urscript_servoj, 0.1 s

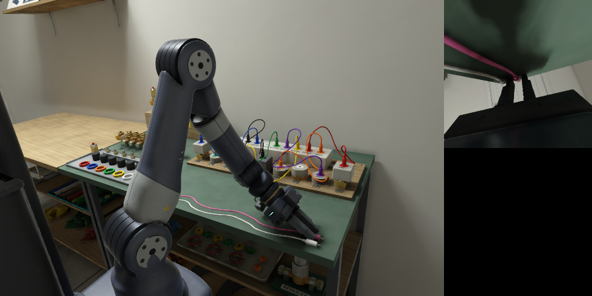R joints 16 32 115 -79 51 -41, 373 -267 877, 0 -80 -60, 100 -1 1, 19. Torso joints 431. Base. Camera -235 -432 1362, 77 53 -37, 54 -84 -8
servoj([0.2777, 0.5619, 2.0071, -1.3843, 0.8987, -0.7204])
rq_move(212)
set_torso([0.431])
set_base([0.000, 0.000, 0.0000])

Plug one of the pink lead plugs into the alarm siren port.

servoj([0.2776, 0.5697, 2.0085, -1.3923, 0.8967, -0.7081])
set_base([0.000, 0.000, -0.0001])
